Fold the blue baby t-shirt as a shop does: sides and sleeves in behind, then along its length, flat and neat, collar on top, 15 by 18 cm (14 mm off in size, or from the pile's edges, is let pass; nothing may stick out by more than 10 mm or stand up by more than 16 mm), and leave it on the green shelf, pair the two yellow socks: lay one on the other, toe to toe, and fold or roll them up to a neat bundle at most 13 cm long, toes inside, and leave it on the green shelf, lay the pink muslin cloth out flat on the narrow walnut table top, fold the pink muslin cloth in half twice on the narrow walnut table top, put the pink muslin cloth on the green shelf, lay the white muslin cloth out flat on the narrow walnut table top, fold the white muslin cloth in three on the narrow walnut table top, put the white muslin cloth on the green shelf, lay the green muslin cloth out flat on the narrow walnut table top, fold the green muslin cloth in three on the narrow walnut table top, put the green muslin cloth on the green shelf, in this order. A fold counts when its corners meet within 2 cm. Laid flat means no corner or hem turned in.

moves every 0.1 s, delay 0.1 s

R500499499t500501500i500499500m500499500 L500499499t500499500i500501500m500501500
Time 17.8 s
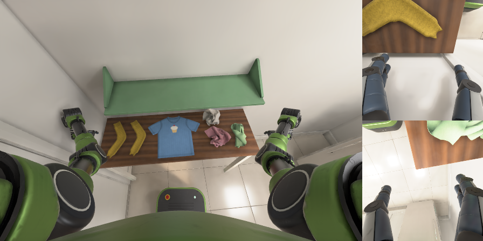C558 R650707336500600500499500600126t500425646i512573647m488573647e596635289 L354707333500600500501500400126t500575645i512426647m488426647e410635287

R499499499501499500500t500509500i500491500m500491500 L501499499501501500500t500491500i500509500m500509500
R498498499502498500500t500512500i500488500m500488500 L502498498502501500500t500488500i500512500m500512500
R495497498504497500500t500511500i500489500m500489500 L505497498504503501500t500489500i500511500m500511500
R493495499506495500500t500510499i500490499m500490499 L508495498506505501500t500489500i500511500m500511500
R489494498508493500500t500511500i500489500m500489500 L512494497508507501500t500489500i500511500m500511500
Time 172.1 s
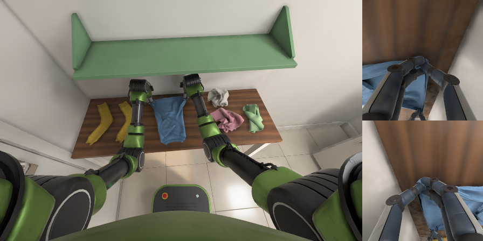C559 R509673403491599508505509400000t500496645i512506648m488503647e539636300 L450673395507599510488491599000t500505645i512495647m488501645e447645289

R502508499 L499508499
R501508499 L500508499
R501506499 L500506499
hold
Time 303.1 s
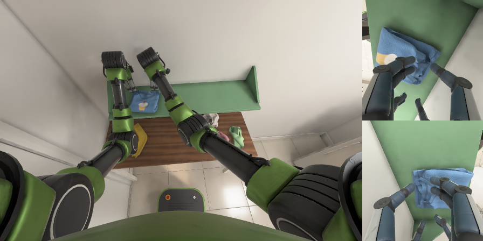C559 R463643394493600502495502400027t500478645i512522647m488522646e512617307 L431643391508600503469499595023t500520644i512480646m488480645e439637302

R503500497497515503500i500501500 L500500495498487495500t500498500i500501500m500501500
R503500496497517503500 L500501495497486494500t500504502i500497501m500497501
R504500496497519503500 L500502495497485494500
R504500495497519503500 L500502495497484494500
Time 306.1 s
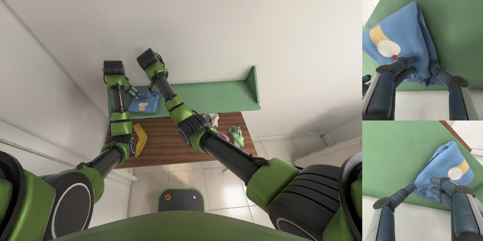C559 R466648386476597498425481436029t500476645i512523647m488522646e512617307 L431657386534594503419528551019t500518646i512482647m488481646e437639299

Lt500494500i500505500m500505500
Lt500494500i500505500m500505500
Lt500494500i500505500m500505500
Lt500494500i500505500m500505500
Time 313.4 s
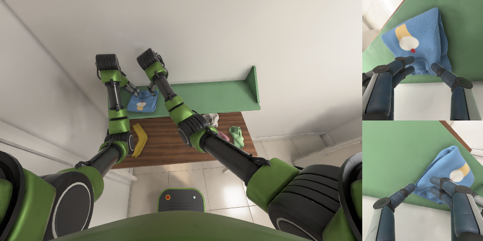C559 R466648386476597499425481436029t500476645i512523647m488522646e512617307 L432648384540592503421533551033t500526646i512476647m488476647e435637301

L493502503
L496505502
L499508500500500501500
L501511499
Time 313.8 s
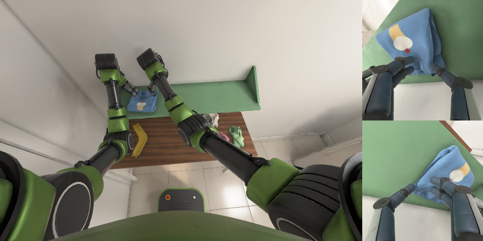C559 R466648386476597498425481436029t500476645i512523647m488522646e512617307 L429650386538592503420531551033t500526646i512476647m488476647e435637301

L501512498
L502512498
L502510498
L502507498
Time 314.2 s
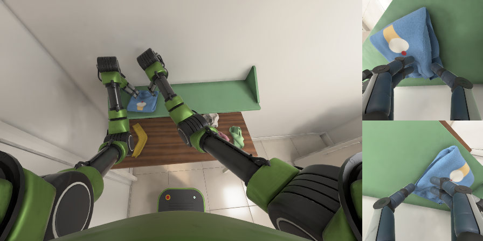C559 R466648386476597498425481436029t500476645i512523647m488522646e512617307 L429653386538593503420531551033t500526646i512476647m488476647e435638300

hold
hold
L501500499
hold
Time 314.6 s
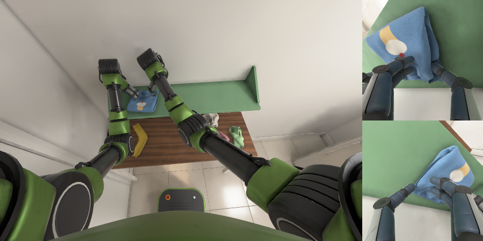C559 R466648386476597498425481436029t500476645i512523647m488522646e512617307 L429655386538593503420531551033t500526646i512476647m488476647e435639299

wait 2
Lt500496500i500504500m500504500
Lt500495500i500505500m500505500
Lt500495500i500505500
Lt500495500i500505500m500505500
Lt500495500i500505500m500505500
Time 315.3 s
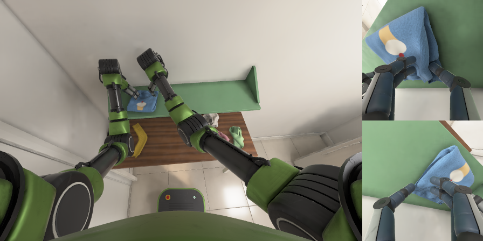C559 R466648386476597498425481436029t500476645i512523647m488522646e512617307 L429655386538593503420531551023t500520646i512481647m488481647e435639299

Lt500495500i500505500m500505500
Lt500495500i500505500m500505500
Lt500495500i500505500m500505500
L502499499t500495500i500505500m500505500
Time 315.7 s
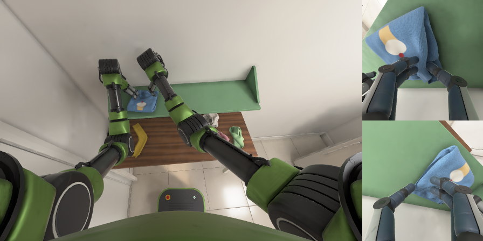C559 R466648386476597498425481436029t500476645i512523647m488522646e512617307 L429655386538593503420531551013t500515646i512485647m488486647e435639299

Lt500495500i500505500m500505500
Lt500495500i500505500m500505500
Lt500494500i500506500m500505500
Lt500494500i500506500m500506500
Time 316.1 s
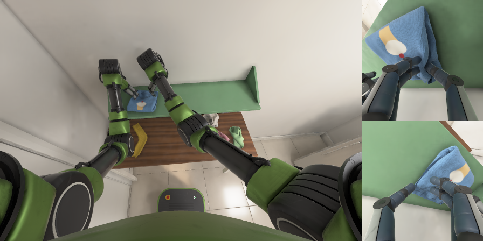C559 R466648386476597498425481436029t500476645i512523647m488522646e512617307 L430655386538593503420531551004t500511646i512490647m488490647e435639299

Lt500493499i500507499m500507499
Lt500498499i500508499m500508499
Lt500494498i500505498m500505498
Lt500485493i500511495m500512495
Lt500476488i500517491m500517491
Lt500471483i500521488m500522488
Lt500472484i500521489
hold
Lm500522489
L501499500
hold
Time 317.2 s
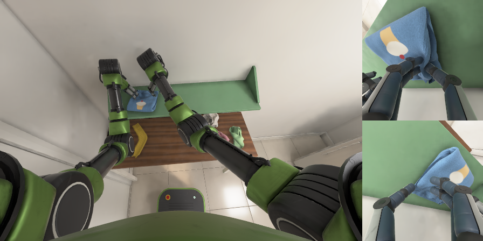C559 R466648386476597498425481436029t500476645i512523647m488522646e512617307 L430655386538593503420531551000t500510647i512494647m488492648e435639299

L502498500
hold
L502499500
hold
hold
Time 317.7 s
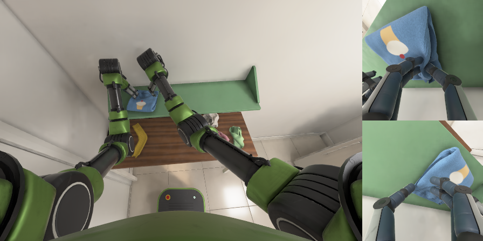C559 R466648386476597498425481436029t500476645i512523647m488522646e512617307 L430655386538593503420531551000t500510647i512494647m488492648e435638300

hold
L502499499
hold
L502498499
L501497499
L501496498
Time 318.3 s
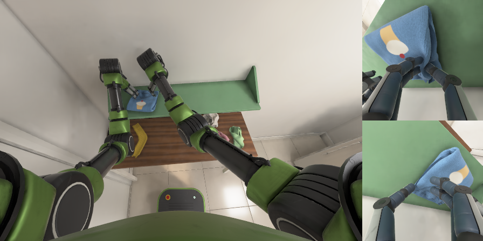C559 R466648386476597498425481436029t500476645i512523647m488522646e512617307 L430655386538593503420531551000t500510647i512494647m488492648e436638300

L500494498
L500492497
L500489496
L500487496
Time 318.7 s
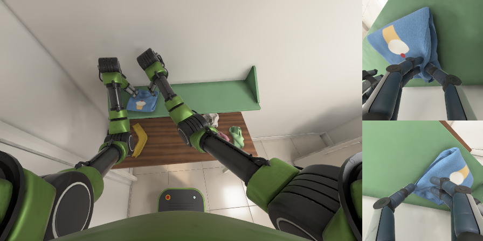C559 R466648386476597498425481436029t500476645i512523647m488522646e512617307 L430653386538593503420531551000t500510647i512494647m488492648e435638300

L500487496
L500488496
L500490496
L500492497
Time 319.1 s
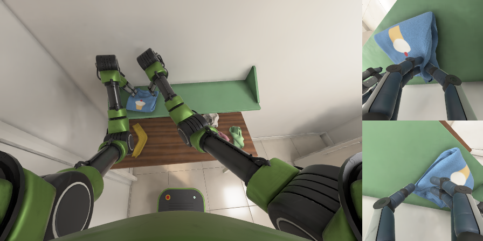C559 R466648386476597498425481436029t500476645i512523647m488522646e512617307 L429649385538593503420531551000t500510647i512494647m488492648e435637301

hold
hold
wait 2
R500500498t500498500i500502500m500502500
R498501497
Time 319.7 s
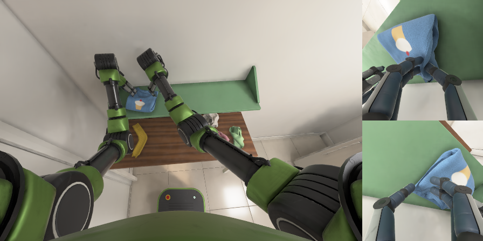C559 R466648386476597498425481436029t500476645i512523647m488522646e512617307 L429648385538593503420531551000t500510647i512494647m488492648e435637301

R495502496
R493504496
R490507495
R490510495
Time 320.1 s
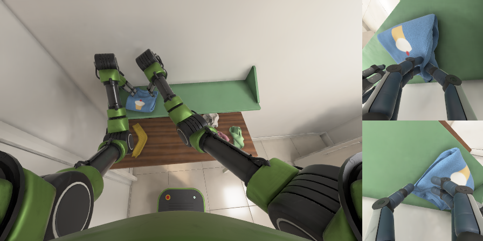C559 R464649386476597498425481436033t500474645i512525647m488524646e511616306 L429648385538593503420531551000t500510647i512494647m488492648e435637301

R491512495
R494515496
R497516496
R500517497
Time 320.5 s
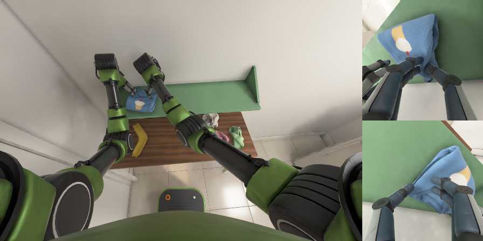C559 R461653385476597498425481436033t500474645i512525647m488524646e510617305 L429648385538593503420531551000t500510647i512494647m488492648e435637301

R501515498
R502513498
R502510498
R501507498
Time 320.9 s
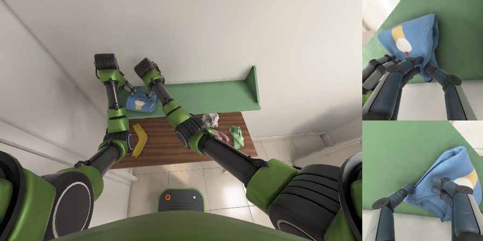C559 R461658384476597498425481436033t500474645i512525647m488524646e510618304 L429648385538593503420531551000t500510647i512494647m488492648e435637301

hold
hold
Ri500499500
hold
Rt500500501
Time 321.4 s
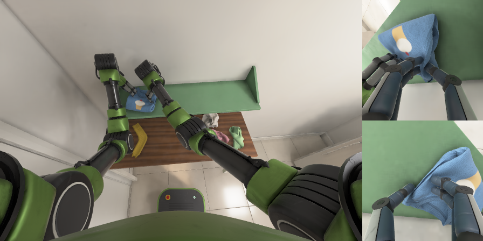C559 R461659385476597499425481436032t500475646i512525647m488524646e510619304 L429648385538593503420531551000t500510647i512494647m488492648e435637302

hold
Rt500503501i500495500m500496500
R500502498t500505500m500495500
R499502497t500506500i500495500
R498502496t500506500i500495500m500495500
R498502496t500505500i500495500m500495500
R498502496t500505500i500495500m500495500
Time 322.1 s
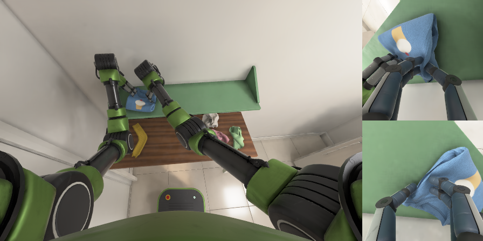C559 R460659384476597499425481436021t500481646i512520647m488519647e510618304 L429648385538593503420531551000t500510647i512494647m488492648e435637302

R498502496t500505500i500494500m500495500
R498502496t500505500i500495500m500495500
R498502496t500505500i500495500m500495500
R498502496t500505500i500495500m500495500
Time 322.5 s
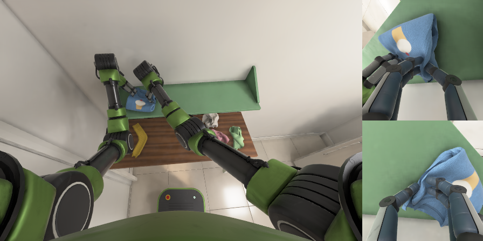C559 R459660384476597499425481436010t500487646i512514647m488514647e509618304 L429648385538593503420531551000t500510647i512494647m488492648e435637302

R497502496t500505500i500495500m500495500
R497502496t500506500i500495500m500495500
R497502497t500506500i500496500m500495500
R498502497t500506499i500496500m500495500
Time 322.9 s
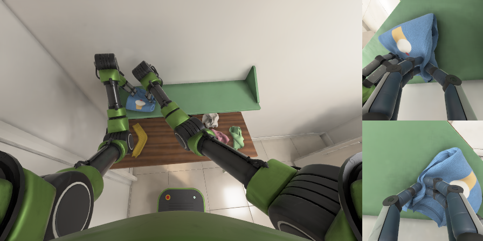C559 R458659383476597499425481436001t500491646i512509646m488509647e509618304 L429648385538593503420531551000t500510647i512494647m488492648e435637302

R498502496t500502499i500496501m500494500
Ri500496500m500494499
R499503497i500495500m500498499
Ri500495500
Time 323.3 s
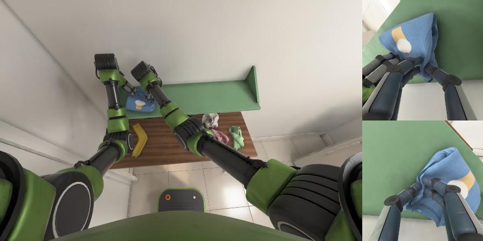C559 R457659382476597499425481436000t500489647i512506647m488506647e508618304 L429648385538593503420531551000t500510647i512494647m488492648e435637302

R500503498i500498500
Rt500512494i500494497m500491496
Rt500521489i500488493m500485493
Rt500527485i500483491m500480490
hold
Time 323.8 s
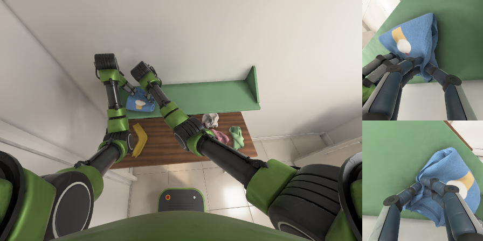C559 R457659382476597499425481436000t500491646i512504645m488506647e508618304 L429648385538593503420531551000t500510647i512494647m488492648e435637302

Rt500525486
hold
hold
R501500498 L501499499501500501500
R501497498501501501500
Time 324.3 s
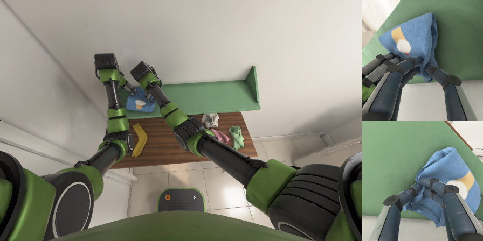C559 R457659382476597499425481436000t500491646i512504645m488506646e508618304 L429648385538593503420531551000t500510647i512494647m488492648e435637302

R501492497 L501499498502500501500
R501487496503501501500 L502498496503500501500
R502481495504500502500 L502497494504499502500
R502477493505500502500 L502495492505499502500
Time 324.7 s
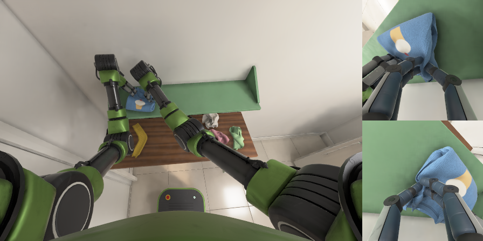C559 R457656381475597501425481436000t500492646i512503645m488506646e509620302 L429648384536593506419528552000t500510647i512494647m488492648e435638300

R503473491505500502500 L503494489505499503500
R503471489506501502500 L503492487506499503500
R503471487507501502500 L504490485508499502500
R503472485509501502500 L504487483509499502500
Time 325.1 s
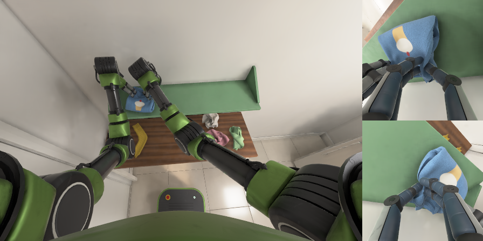C559 R457647378473596509425484436000t500492646i512503645m488506646e509623300 L430646381534593514418522552000t500509646i512494647m488492648e436641296

R504472483510501502500 L504481479510498501500
R505474480511502502500 L505477476510498501500
R506477478511502501500 L506475473511498501500
R506480476511502501500 L507476471511498501500
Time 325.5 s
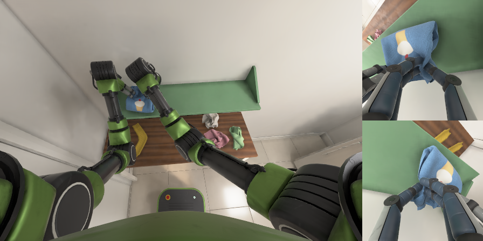C559 R458639373471593521424491436000t500492646i512503645m488506646e510628294 L431639374532591525416515553000t500509646i512494647m488492648e437645290

R507483475510501501500 L508480470510499501500
R508485476508501501500 L508484470508499500500
R509488477507501501500 L509488472507499500500
R509491478506501500500 L509491473506499500500
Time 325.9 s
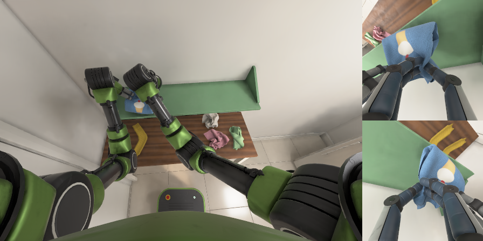C559 R460634366470591530423496436000t500492646i512503645m488506646e511633288 L433634366531589534415509552000t500509646i512494647m488492648e439649283

R509493481505501500500 L509493476505499501500
R508495483504501500500 L508494479504499501500
R506496487503500500500 L507496484503500500500
R505498490503500500500 L505497488502500500500
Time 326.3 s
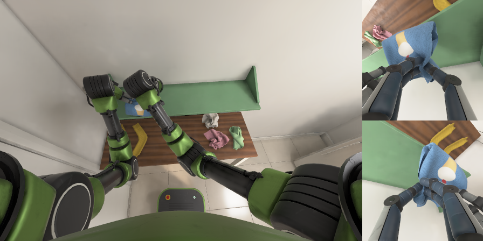C559 R462633362471589534423499436000t500492646i512503645m488506646e513637284 L435633360530587538415507552000t500509646i512494647m488492648e440651278

hold
L502499496
hold
R501500498
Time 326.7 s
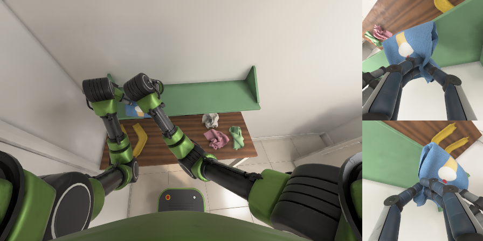C559 R462633361471589535423500436000t500492646i512503645m488506646e513638283 L435633359531587539415507552000t500509646i512494647m488492648e440652277

hold
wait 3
R505499496 L504499496501500500500
R508499493501500501500 L508499493502500500500
R515500487502500502500 L514500487503500500500
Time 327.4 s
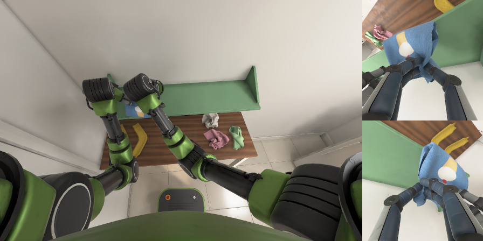C559 R463633360471589535423500436000t500492646i512503645m488506646e514638283 L436632358531587539415506552000t500509646i512494647m488492648e441652276

R520501482503500503500 L520501481504499499500
R527502477505501503500 L527502476505499499500
R533504474506501503500 L533504474506499498500
R539507474506501503500 L538507475507500498500
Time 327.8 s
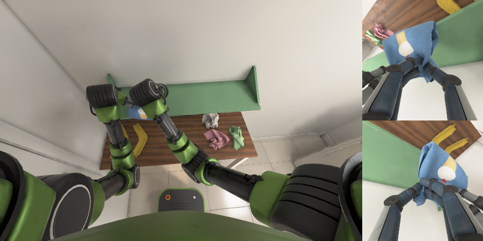C559 R470633354468586539423500436000t500492646i512503645m488506646e520644276 L443633352531584544415505552000t500509646i512494647m488492648e444655267

R543511478507500503500 L542511478507500498500
R545519483506500503500 L545518482507499499500
R546527487506501502500 L546526486506499500500
R544535490506501501500 L544535490506499500500
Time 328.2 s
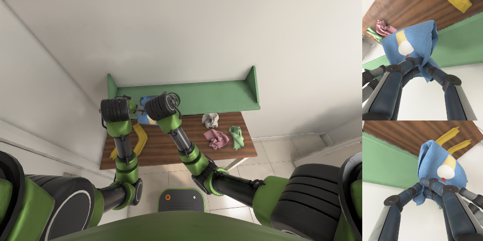C559 R482637349465583545423502437000t500492646i512503645m488506646e532652267 L454637347532581550414502551000t500509646i512494647m488492648e446658253

R540540492506501501500 L540540492506500500500
R533541495505501501500 L533542494506500500500
R526540496505501500500 L526541496505500500500
R519536498505501500500 L519536498504499500500
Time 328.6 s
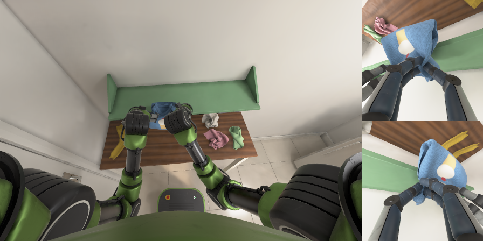C559 R495648350465579550422505437000t500492646i512503645m488506646e547656257 L467648348531578555414499550000t500509646i512494647m488492648e444657241

R514532499504501500500 L513532499504499500500
R510524500 L509524500
R506518500502500500500 L506518500
L503510500502500500500
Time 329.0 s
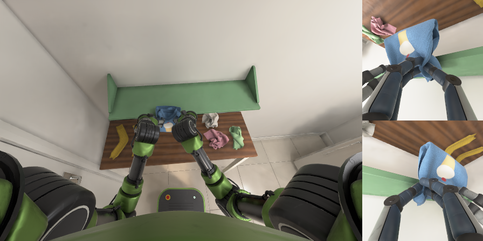C558 R495653349465577553422507438000t500492646i512503645m488506646e550652249 L468653347530576558413497549000t500509646i512494647m488492648e439651235

R502505499501500500500 L501505499501500500500
hold
hold
hold
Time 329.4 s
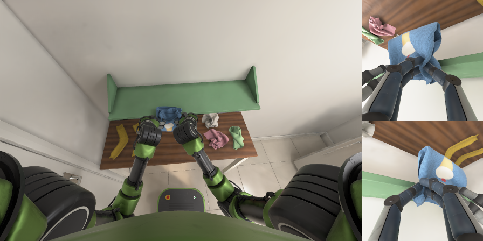C558 R496655349465577553422508438000t500492646i512503645m488506646e550652248 L469655347530575559413497549000t500509646i512494647m488492648e438651233

hold
hold
R499499499
L500499499
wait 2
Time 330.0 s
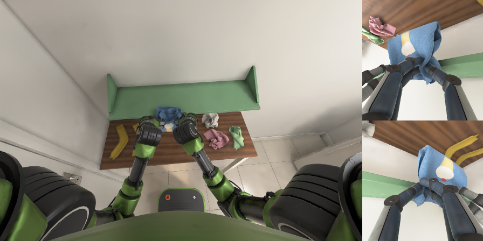C558 R496655349465577553422508438000t500492646i512503645m488506646e550652248 L469655347530575559413497549000t500509646i512494647m488492648e438651233

hold
R500500499 L500500499
R500503499e500504500 L500503499e500504500
R500508499e500509500 L500509499e500509500
R501515499e500516500 L500515499e500516500
R501522499e500522500 L500522499e500522500
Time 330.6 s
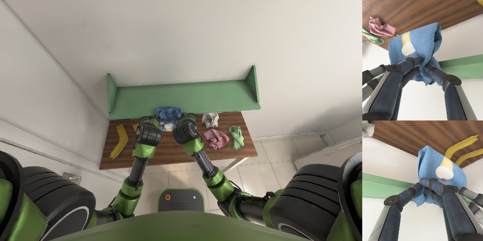C558 R496656349465577554422508438000t500492646i512503645m488506646e550653249 L469656347530575559413497549000t500509646i512494647m488492648e438652233

R501528499e501526499 L500528499e500526499
R500534499e502528498 L501534499e499528497
R500532499e501529498 L501532499e499528498
R500530499e501528499 L501530498e499528499
